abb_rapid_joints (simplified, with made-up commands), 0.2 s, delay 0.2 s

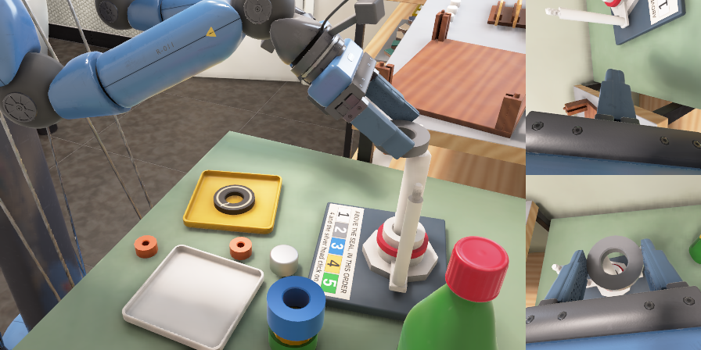R joints -14 11 106 -14 -66 -165, 653 -125 1098, 80 -3 -60, -3 -100 0, 66. L joints -1 -5 109 31 -57 53, 555 108 1021, 70 -45 -56, -47 30 -83, 0. Torso joints 806. Base. Camera 644 -693 1418, -23 78 -58, 96 28 -1
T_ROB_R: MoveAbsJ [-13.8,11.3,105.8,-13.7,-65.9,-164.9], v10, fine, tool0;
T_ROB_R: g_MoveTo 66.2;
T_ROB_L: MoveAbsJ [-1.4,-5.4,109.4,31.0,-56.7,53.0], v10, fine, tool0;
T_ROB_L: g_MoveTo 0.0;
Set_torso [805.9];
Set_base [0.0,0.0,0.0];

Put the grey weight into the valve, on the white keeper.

T_ROB_R: MoveAbsJ [-15.2,15.1,97.8,-12.2,-61.5,-165.7], v200, fine, tool0;
T_ROB_R: g_MoveTo 60.3;
T_ROB_L: MoveAbsJ [-1.5,-5.5,109.6,31.1,-56.7,53.0], v10, fine, tool0;
Set_base [-0.2,0.0,0.0];
